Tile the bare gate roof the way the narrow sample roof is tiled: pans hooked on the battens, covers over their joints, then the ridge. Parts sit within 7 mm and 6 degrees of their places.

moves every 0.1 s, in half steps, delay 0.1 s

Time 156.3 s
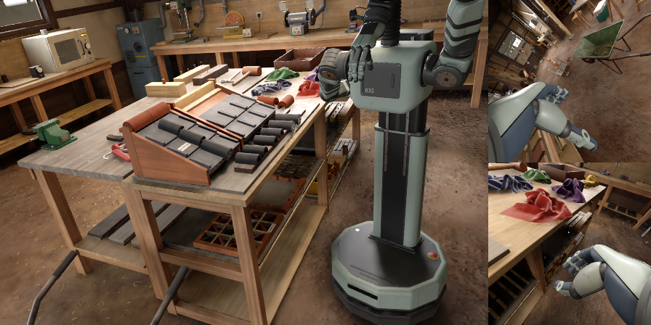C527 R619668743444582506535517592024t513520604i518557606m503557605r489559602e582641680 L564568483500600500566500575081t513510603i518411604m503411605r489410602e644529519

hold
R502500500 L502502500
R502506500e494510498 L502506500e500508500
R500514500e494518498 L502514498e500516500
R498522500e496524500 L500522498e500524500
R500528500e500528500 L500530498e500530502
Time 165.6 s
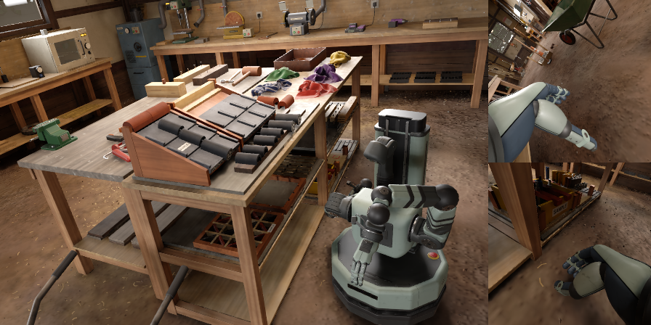C527 R618835743444582506535517592024t513520604i518557606m503557605r489559602e581808680 L564735483500600500566500575081t513510603i518411604m503411605r489410602e644696519

R450508511502490504500
R426510516504488504500
R407512521504488504500
R399512523504490504500
R395512523502490502500
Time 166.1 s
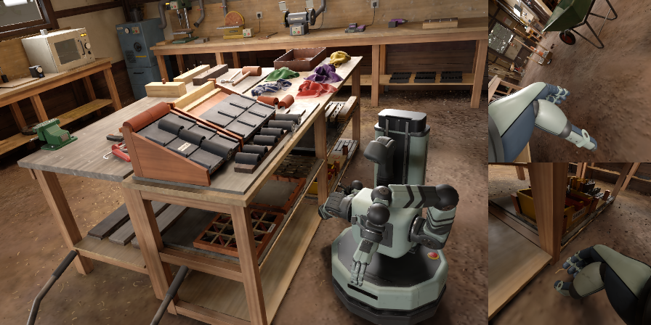C527 R600838747440580503526516595024t513520604i518557606m503557605r489559602e573809679 L564735483500600500566500575081t513510603i518411604m503411605r489410602e644696519

R395512525502492502500
R395512527502492502500 L502500500
R397512525502492502500
R397514525502494500500
R395512527500496498500
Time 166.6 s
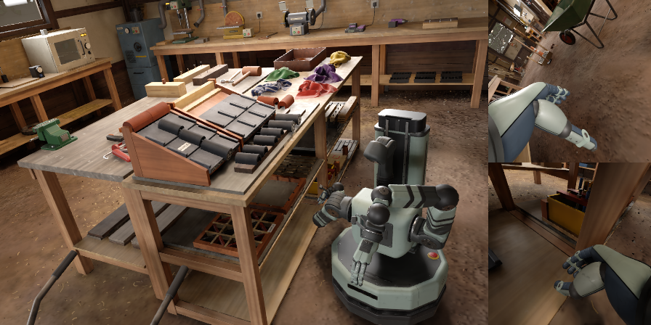C527 R572841753439580500518515597024t513520604i518557606m503557605r489559602e563815672 L564735483500600500566500575081t513510603i518411604m503411605r489410602e644696519

R393512527500496498500
R393510525500496498500e496512484
R393512525498496498500e496504494
R393510527498498496500e500496504
R393510527498500496500
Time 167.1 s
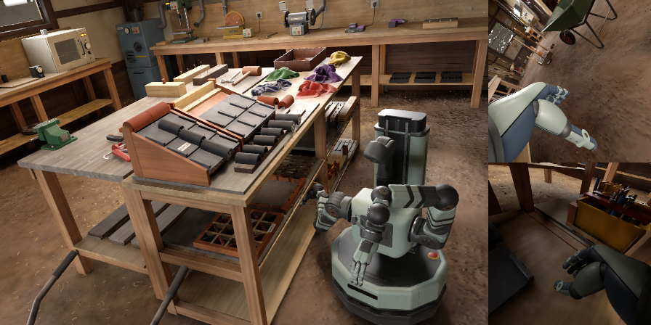C527 R544845759442581496516516597024t513520604i518557606m503557605r489559602e563820666 L564735483500600500566499575081t513510603i518411604m503411605r489410602e644696519

R395510525498500494500
R403510523496500494500
R415508520496500494500
R438504514498502496500
R462502509498502496500
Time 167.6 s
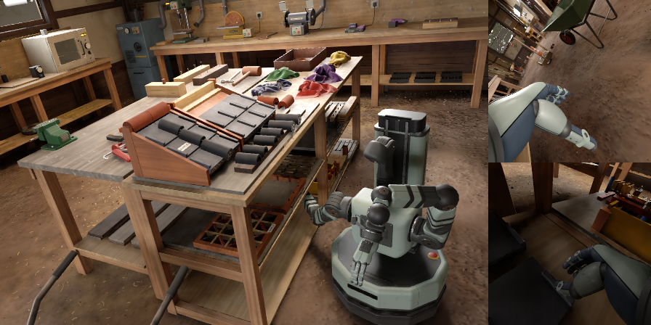C527 R518848765447584493517518597024t513520604i518557606m503557605r489559602e561814673 L564735483500600500566499575081t513510603i518411604m503411605r489410602e645696519

R484500506
R496498502
hold
hold
R496508500
R492520502502498500500
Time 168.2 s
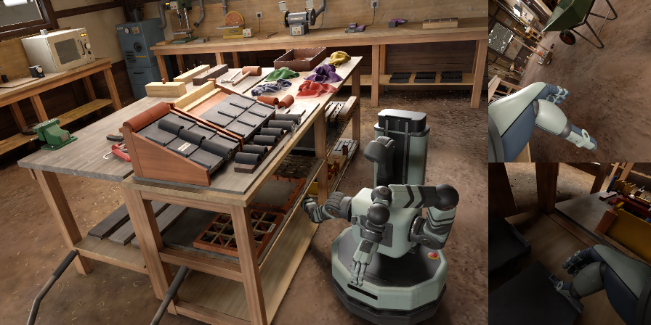C527 R515848766448585493518518597024t513520604i518557606m503557605r489559602e559811675 L564735483500600501566499575081t513510603i518411604m503411605r489410602e645696519

R492532502
R494538502500498502500
R496536500
R498530500
R500522500
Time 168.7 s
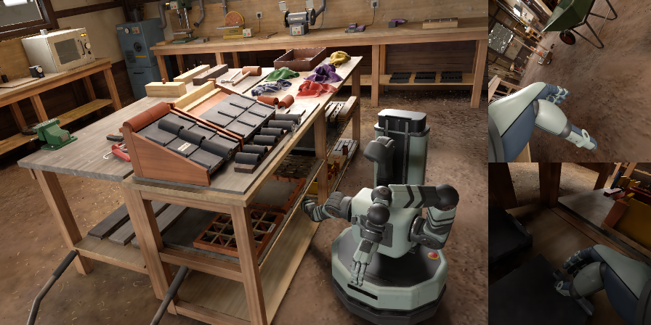C527 R513858766447585493516518597024t513520604i518557606m503557605r489559602e559810676 L564735483500600500566499575081t513510603i518411604m503411605r489410602e645696519

R500512500
R502508498
hold
Rt500501500i500497500m500499500r500499501
R500506498t500504500i500494500m500495500r500496501
hold
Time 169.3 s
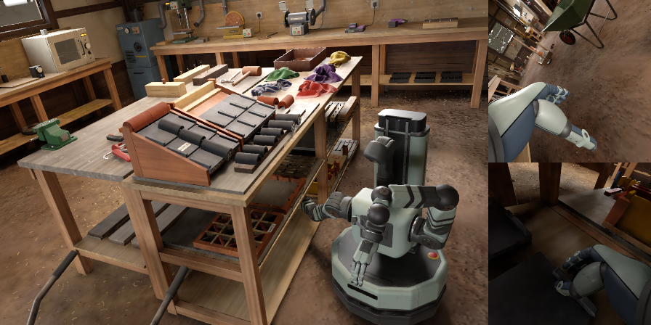C527 R513859767447585494516517597023t513521604i518556606m503557605r490556602e559809677 L564735483500600501566499575081t513510603i518411604m503411605r489410602e645696519

Rt500499500i500494500m500495500r500496500
Rt500499500i500494500m500495500r500495500
Ri500494500m500495500r500495500
Ri500493499m500495500r500496500
Ri500494499m500495500r500495500
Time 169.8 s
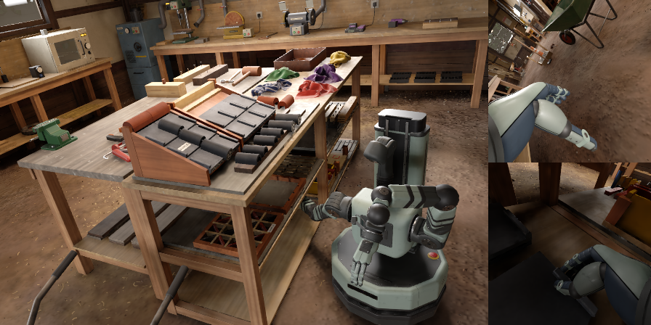C527 R513860767447585493516518597014t513522604i518547606m503549605r490549602e559809677 L564735483500600501566499575081t513510603i518411604m503411605r489410602e644696519

Ri499498499m500495500r500495500
Rm500495500r500495500
Rt500515496i499490496m500497498r500494500
Rt502530488i499481491m501494495
Rt504540480i498476487m501491493
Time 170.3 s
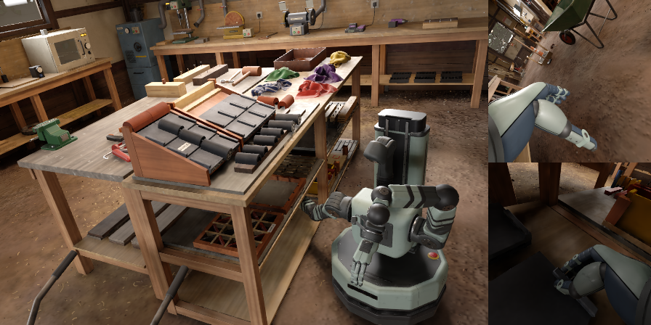C527 R513860767447585493516518597009t514523604i518545605m503544605r490542602e559809677 L564735483500600501566499575081t513510603i518411604m503411605r489410602e645696519

Rt504537480i498476487r501494497
Rt504538480i498475487m501489495r501493496
hold
Ri498474486m502490495
R500502496i497475486
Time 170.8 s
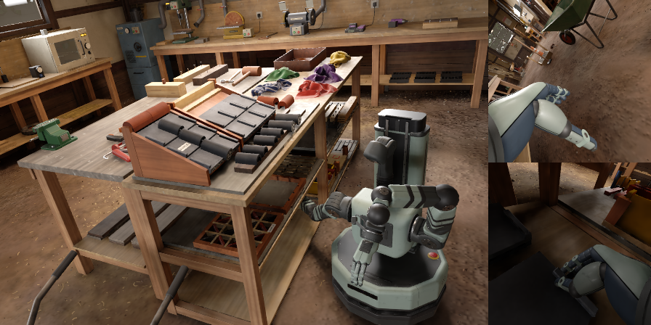C527 R513860767447585494516518597006t514524604i518544606m502542604r489540602e559809677 L564735483500600501566499575081t513510603i518411604m503411605r489410602e645696519

R500492496
R502482496
R510470496500498500500
R522466495500496500500
R548466491498496502500t503539478m502492495r501495498
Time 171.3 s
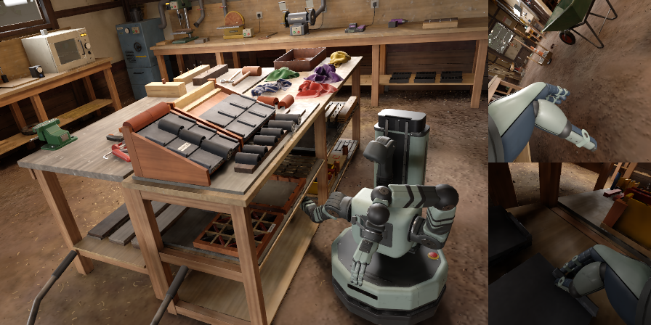C527 R515856766448585493515517597007t514524604i518544606m502542604r489539602e560810675 L564735483500600500566499575081t513510603i518411604m503411605r489410602e645696519

R570462486496494504500
R591462481496494504500e517524480
R603464477e511522480
R609468475498498502500t504539479i497476487r503493497
R609468475
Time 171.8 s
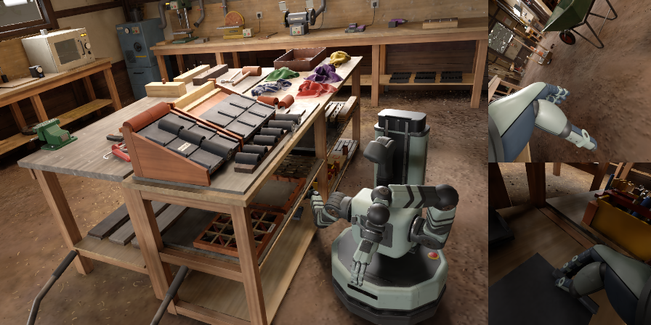C527 R536847761447584490512519598007t513524604i518543606m504543604r488541602e565817671 L564735483500600500566499575081t513510603i518411604m503411605r489410602e645696519

R609472475496500500500
R609474475
R609474475496502500500
R607476475498504500500
R607478475498508500500
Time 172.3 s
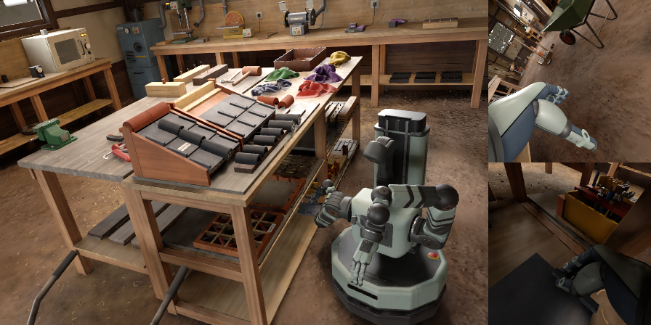C527 R566841755447584490513520597007t513524604i518543606m504543604r491541603e566816671 L564735483500600500566500575081t513510603i518411604m503411605r489410602e645696519

R607478475498508500500
R609480475498510498500
R609480475498512498500
R611484473496514498500
R609486475498516496500
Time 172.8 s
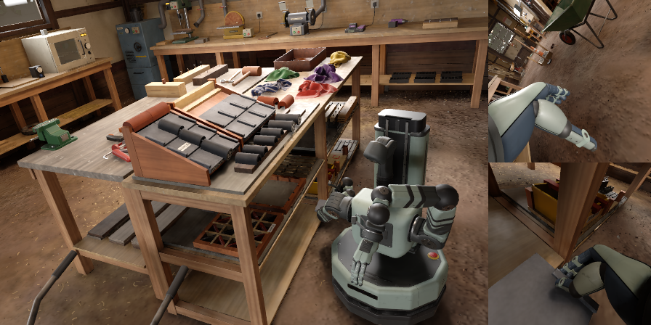C527 R595837748447585495522520595007t513524604i518543606m504543604r491541603e570811677 L564735483500600500566500575081t513510603i518411604m503411605r489410602e644696519

R601490475498518496500i497477487m500492496r500492495
R591490479498518498500
R566492484498516498500
R540496491500512498500
R518498497
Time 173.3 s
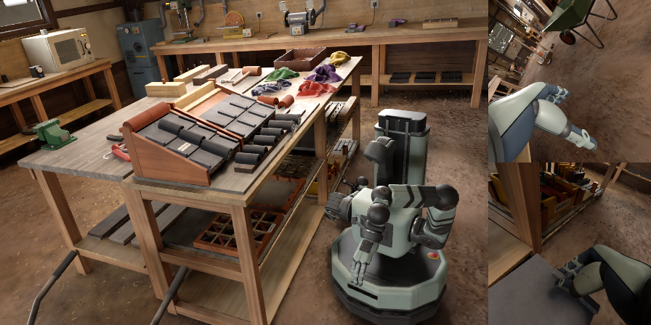C527 R618835743450586502537520591007t513524604i518543606m502543604r488540602e581810678 L564735483500600500566500575081t513510603i518411604m503411605r489410602e644696519

R506498498
hold
R500496500498500502500
R500496500
hold
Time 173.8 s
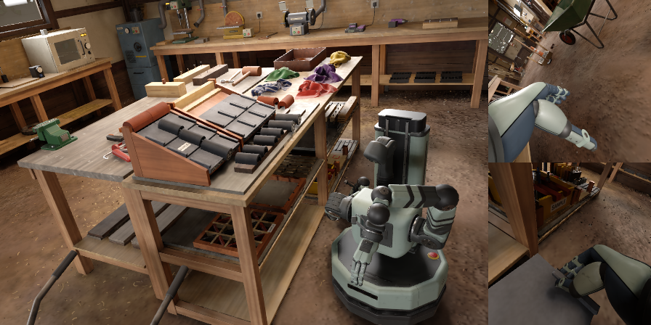C527 R619835743449586503538519590007t513524604i518543606m502543604r488540602e583811678 L564735483500600500566500575081t513510603i518411604m503411605r489410602e644696519

hold
R500494500 L500496498
R500486500e496490498 L500490498e500488500
R500478500e496482498 L500482500e502478498
R500470500e500472498 L502474500e502472498
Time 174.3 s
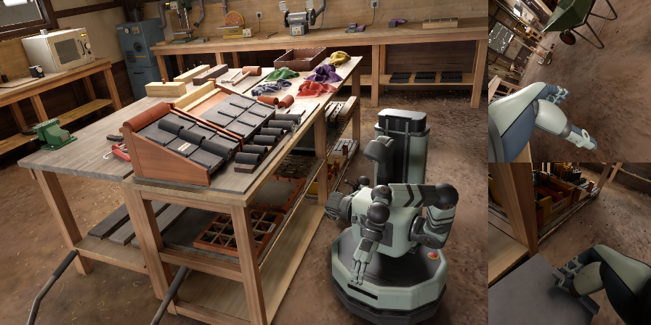C527 R619833743449586503538519590007t513524604i518543606m502543604r488540602e582810678 L564733483500600500566500575081t513510603i518411604m503411605r489410602e644695519

R502466498e502466500 L502468500e500468500
R502458500e502460502 L500460498e500462502
R500450500e502454504 L500454498e498458504
R500444500e500450506 L500448498e496456506
R500448500e500454504 L500450500e498456504
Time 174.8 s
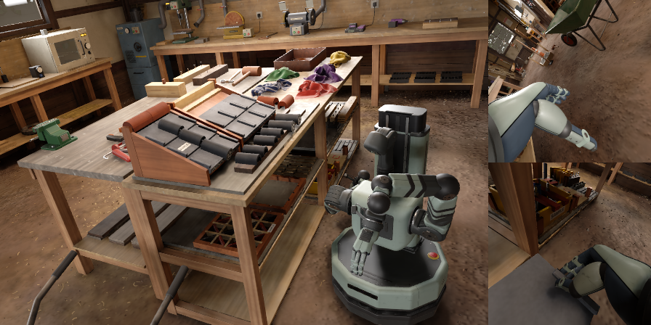C527 R619823743449586503538519590007t513524604i518543606m502543604r488540602e582801678 L564723483500600500566500575081t513510603i518411604m503411605r489410602e644686520

R500454500e502456502 L502458500e500458500
R500458500e502458500 L502462498e502460498
R502456500e502458500 L500460498e500460498
R502454498e502456502 L500458498e500458500
R500454498e502456502 L500458500e500458502
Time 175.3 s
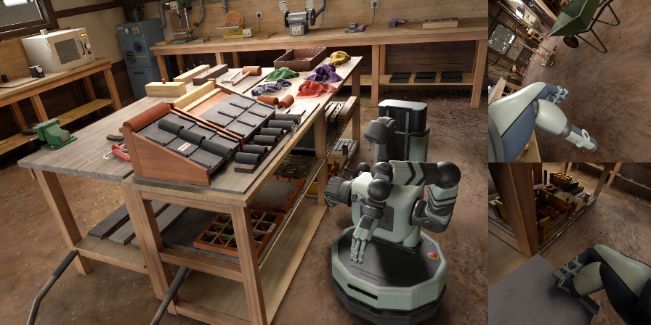C527 R619811743449586503538519590007t513524604i518543606m502543604r488540602e582789678 L564711483500600500566500575081t513510603i518411604m503411605r489410602e644674520

R500456500e502458500 L502460500e500458500
R500456500e502458500 L502458498e500458500
R502456500i497476486m502493496r503493497e502458500 L500460498e500458498
R500454500e502454502 L500458498e500458500
R500456498e502456502 L500458498e500458500
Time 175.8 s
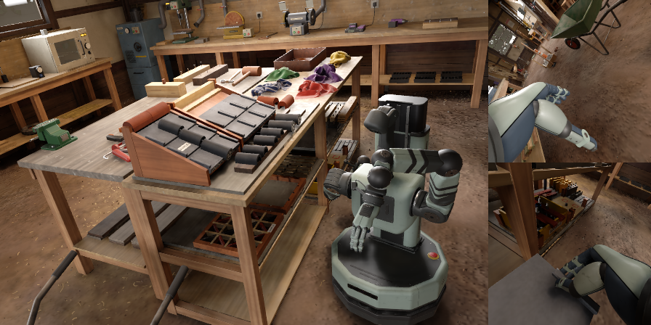C527 R619800743449586503538519590007t513524604i518543606m502543604r489541602e581778678 L564700483500600500566500575081t513510603i518411604m503411605r489410602e644663520

R500456500e502458500 L502460498e500458500
R502458500e502458500 L502462500e500458498
R502454500e502456502 L502458500e500458500
R500454498e502456502 L500458498e500458500
R500454500e502456502 L500456498e498458500
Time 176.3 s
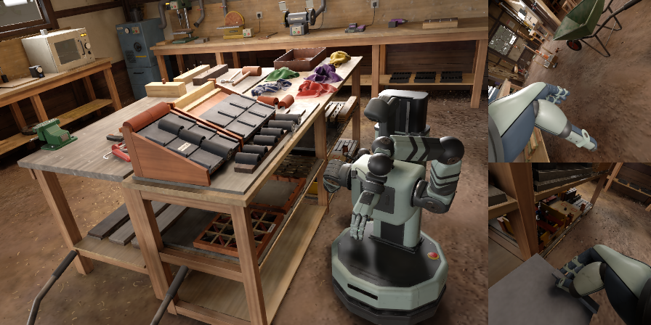C527 R619788743449586503538519590007t513524604i518543606m502543605r490541603e582766678 L564688483500600500566500575081t513510603i518411604m503411605r489410602e644652520

R502456500e502456500 L500458498e500458500
R502454500e502456502 L500458500e500458500
R500456498e502458500 L502460500e502458498
R500456498t504539478m502493497e502456500 L502460498e502458498
R500454500e502454502 L502456498e500456500
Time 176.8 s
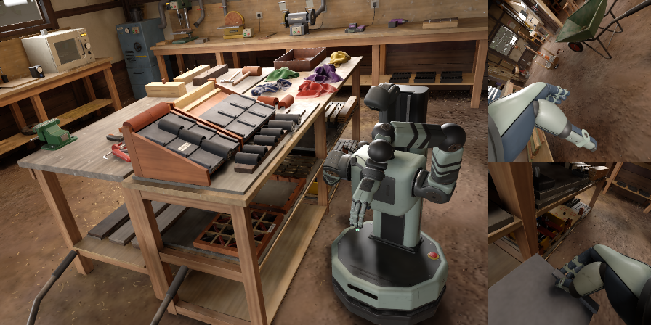C527 R619777743450586503538519590007t513524604i518543606m502543605r490541603e582755678 L564677483500600500566500575081t513510603i518411604m503411605r489410602e644640520

R502452500e502456502 L500456498e500456502
R502454500e502456502 L500456498e498458502
R500456498e502458500 L500460498e500460500
R500458498e502458500 L502462498e500460498
R500456500e502458500 L502460498e500458498
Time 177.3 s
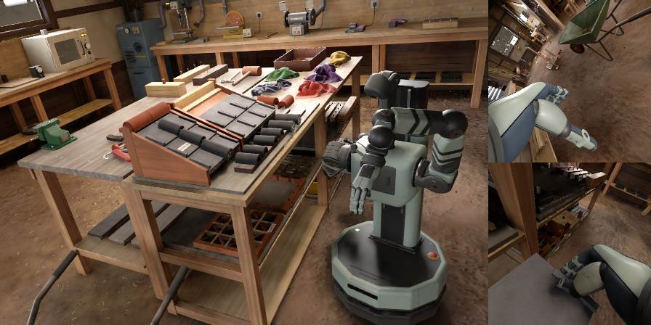C527 R619766743450586503538519590007t513524604i518543606m504543605r490541603e582744678 L564666483500600500566500575081t513510603i518411604m503411605r489410602e644629520

R502454500e502456502 L502458498e500458500
R502456498e502456502 L500460500e500458500
R500460498e502458500 L500462500e500458498
R500464500e504462496 L500468498e502460494
R502472500e504468496 L502476498e504466494
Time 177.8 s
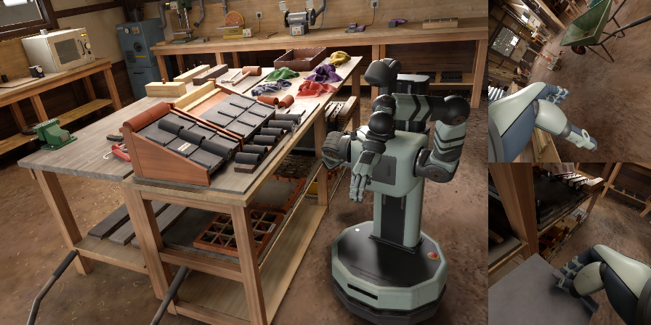C527 R619755743449586503538519590007t513524604i518543606m504543605r490541603e582732678 L564655483500600500566500575081t513510603i518411604m503411605r489410602e644618520

R502480498e504480498 L502482498e502478498
R500488498e502490500 Le500490500
L500496498
hold
hold
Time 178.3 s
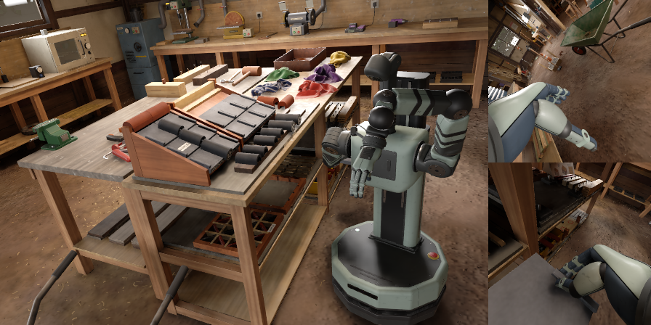C527 R619752743449586503538519590007t513524604i518543606m504543605r490541603e582728677 L564652483500600500566500575081t513510603i518411604m503411605r489410602e645612519

R502494500t505539478i497477487m500494497r501491495
R502492500 L502496500
R502486500e502488502 L502488500e500490500
R500478498e502480500 L500480498e500480500
R500470498e502472500 L500474498e500472498
R502464498e502466500 L502470498e500468500
